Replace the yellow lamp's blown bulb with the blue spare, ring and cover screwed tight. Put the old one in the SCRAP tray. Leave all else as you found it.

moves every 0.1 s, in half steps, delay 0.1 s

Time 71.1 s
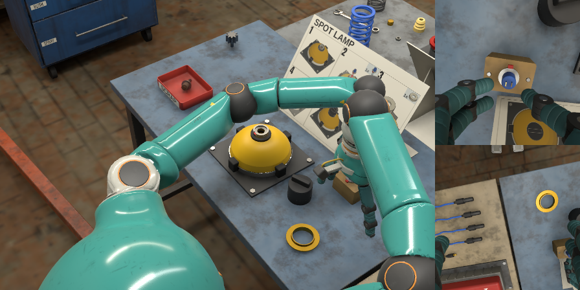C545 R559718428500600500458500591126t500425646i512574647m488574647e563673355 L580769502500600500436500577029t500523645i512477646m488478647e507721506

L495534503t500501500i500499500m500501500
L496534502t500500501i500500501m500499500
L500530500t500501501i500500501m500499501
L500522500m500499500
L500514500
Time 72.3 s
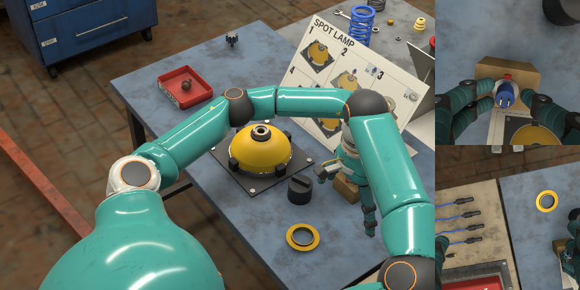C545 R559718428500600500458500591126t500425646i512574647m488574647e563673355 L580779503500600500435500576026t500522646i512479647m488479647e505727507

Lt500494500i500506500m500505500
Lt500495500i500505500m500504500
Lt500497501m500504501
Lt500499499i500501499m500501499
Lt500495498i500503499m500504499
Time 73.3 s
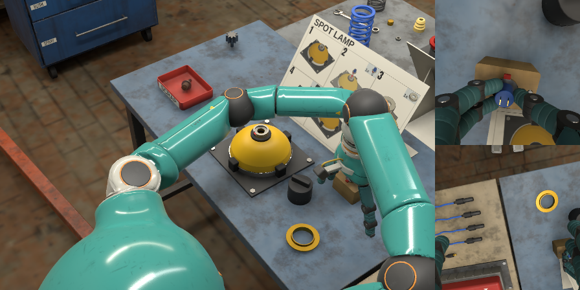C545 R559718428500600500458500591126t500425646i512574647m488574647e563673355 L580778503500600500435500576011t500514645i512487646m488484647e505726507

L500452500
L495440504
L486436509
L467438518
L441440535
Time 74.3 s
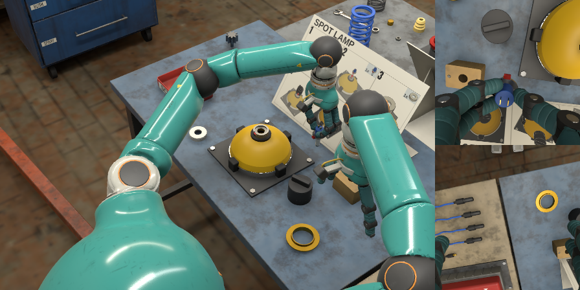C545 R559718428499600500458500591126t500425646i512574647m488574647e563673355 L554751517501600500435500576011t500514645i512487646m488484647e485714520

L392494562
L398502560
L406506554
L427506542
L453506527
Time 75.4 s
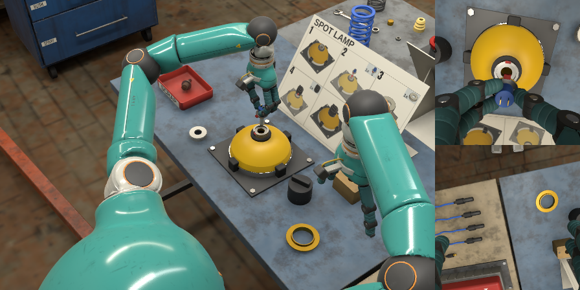C545 R559718428499600500458500591126t500425646i512574647m488574647e563673355 L521751536500600500435500576011t500514645i512487646m488484647e450710527

L497512499500502500500
L497522499
L496530497500502500500
L497534499
L500534500
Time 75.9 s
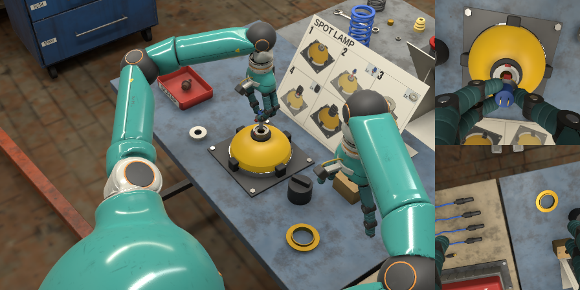C545 R559718428500600500458500591126t500425646i512574647m488574647e563673355 L521755535500600500436500577011t500514645i512487646m488484647e448711527

L500526500
L500516500
hold
hold
hold
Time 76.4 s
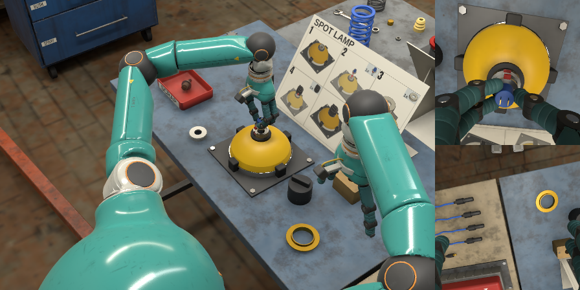C545 R559718428500600500458500591126t500425646i512574647m488574647e563673355 L521761535500600500437500577011t500514645i512487646m488484647e447712527

L500502500
L500506500
L500512500500502500500
L502514499e497496499
L502516499
L500514500
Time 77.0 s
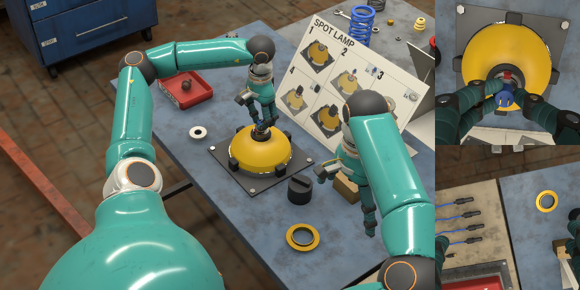C545 R559718428500600500458500591126t500425646i512574647m488574647e563673355 L521764535500600500437500578011t500514645i512487646m488484647e447712527

L498514501
L500508500
L500504500
hold
hold
Lt500496498i500502499m500504499
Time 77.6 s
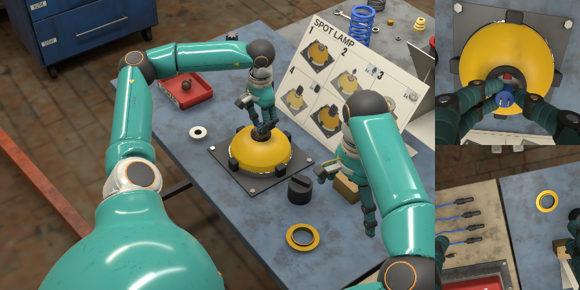C545 R559718428500600500458500591126t500425646i512574647m488574647e563673355 L521766535500600500437500578012t500515645i512487646m488484647e447712527

Lt500501500i500501500m500501500
Lt500502500i500498500m500498500
Lt500503500i500497500m500497500
Lt500503500i500496500m500496500
Lt500508500i500491500m500492500
Lt500516500i500484500m500485500
Lt500522500i500477500m500479500
Lm500484500
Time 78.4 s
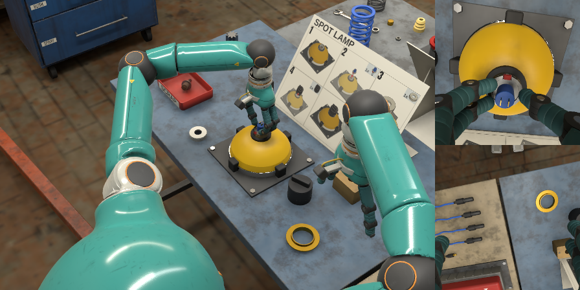C545 R559718428500600500458500591126t500425646i512574647m488574647e563673355 L521766535500600500437500578030t500524646i512478646m488476647e447712527

Lm500491500
hold
hold
hold
hold
L500492500
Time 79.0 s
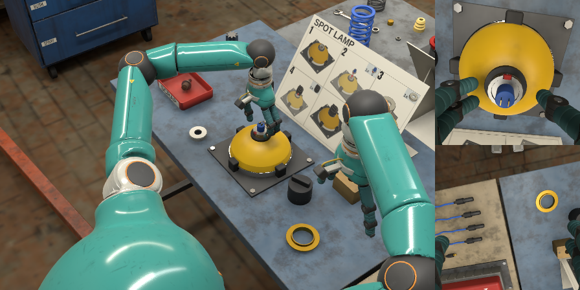C545 R559718428500600500458500591126t500425646i512574647m488574647e563673355 L521766535500600500437500578063t500541645i512460646m488461647e447712527

L500480500
L491466504500496500500
L474456510500490500500
L447460523500480500500
L417476535500468500500
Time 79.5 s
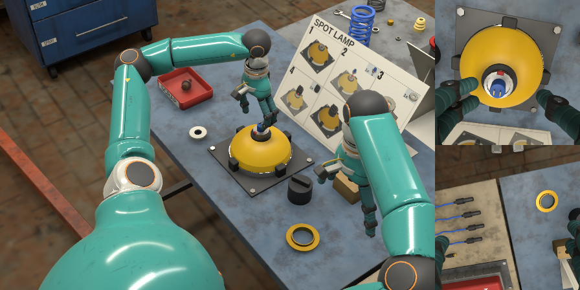C545 R559718428499600500458500591126t500425646i512574647m488574647e563673355 L517758537501600500433500574063t500541645i512460646m488461647e445710527

L397496545500460500500
L392514547498458501500
L395534545498456501500
L401556543500454500500
L415570536500456500500
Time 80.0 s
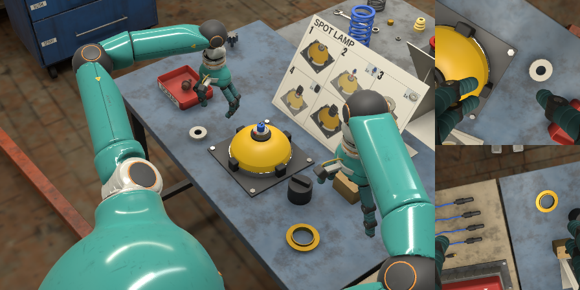C545 R559718428499600500458500591126t500425646i512574647m488574647e563673355 L489762549501600500410501543063t500541645i512460646m488460647e423701519

L431576528500458500500e473492484
L456566519500466500500
L480548509500476500500
L493528503501486502500
L498510501501494502500
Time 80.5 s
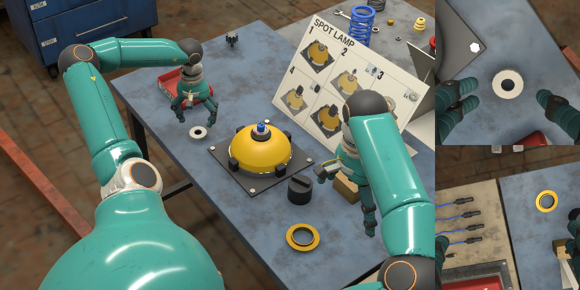C545 R559718428500600500458500591126t500425646i512574647m488574647e563673355 L476778554501600500401501513063t500541645i512460646m488460647e417698515

L500502500
hold
hold
L502510504t500498500i500502500m500502500
L502520508t500494499i500504500m500504499
L501536511t500498500i500501500m500501500
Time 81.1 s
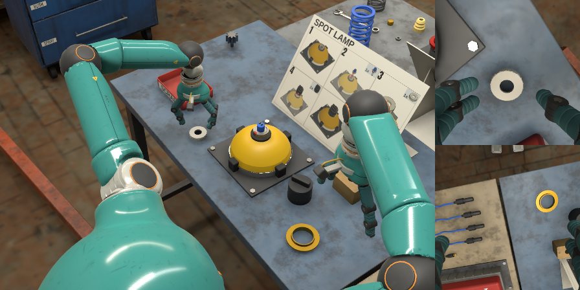C545 R559718428500600500458500591126t500425646i512574647m488574647e563673355 L476780555500600500401500512062t500540645i512461646m488461647e417698516

L500548513t500495500i500504500m500504500
L501550511t500501500i500500501m500499500
L501542506
L499530503i500499500m500499500
L500516500
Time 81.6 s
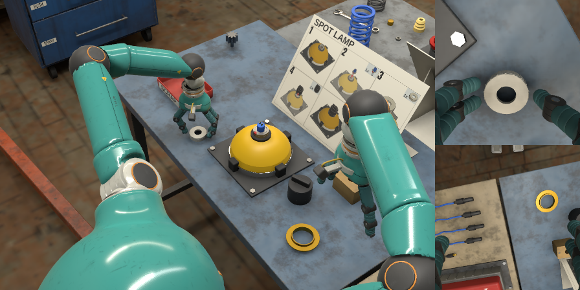C545 R559718428500600500458500591126t500425646i512574647m488574647e563673355 L476792557500600500401500512058t500538645i512462647m488463646e421701519

hold
hold
hold
Lt500492500i500508500m500508500
Lt500488500i500512500m500512500
Lt500492500i500508500m500507500
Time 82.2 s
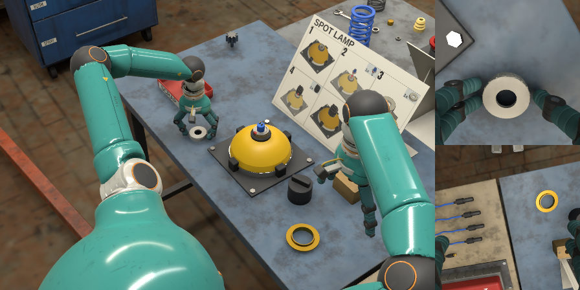C545 R559718428500600500458500591126t500425646i512574647m488574647e563673355 L476793557500600500401500512052t500535645i512466647m488466647e422702519

Lt500498500i500502500m500502500
Lt500494499i500503499m500505499
Lt500489497i500506498m500509498
L500492500
L500478500t500487497i500509498m500512498
L502450499500502500500
L507420497500506500500
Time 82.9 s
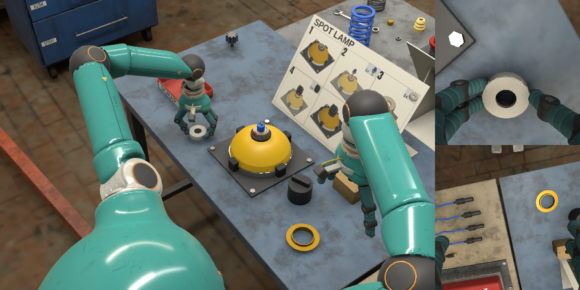C545 R559718428500600500458500591126t500425646i512574647m488574647e563673355 L476791557500600500401500512044t500531645i512470646m488468647e421701519

L525404488500508500500
L549402477500508500500
L569410467500510500500
L585420460498510501500
L597438452498510501500
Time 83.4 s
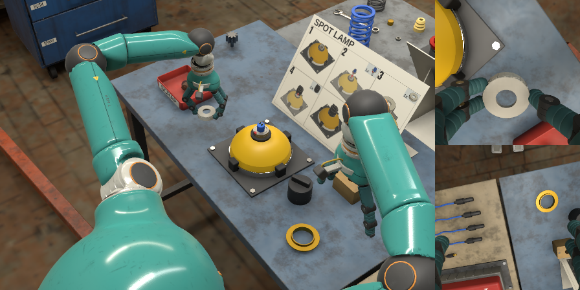C545 R559718428500600500458500591126t500425646i512574647m488574647e563673355 L486767552500600501402500519044t500531645i512471646m488469647e421699518

L604460448500510500500
L606482447500510500500
L602498449499508498500e589530524
L582506459499508498500
L557506471500506500500
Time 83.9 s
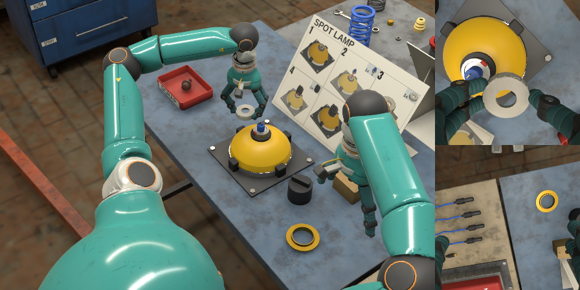C545 R559718428500600500458500591126t500425646i512574647m488574647e563673355 L513758539500600500404500528044t500531645i512471646m488469647e441708526

L528506484
L511502495
hold
hold
L500506500
L500512500499496498500
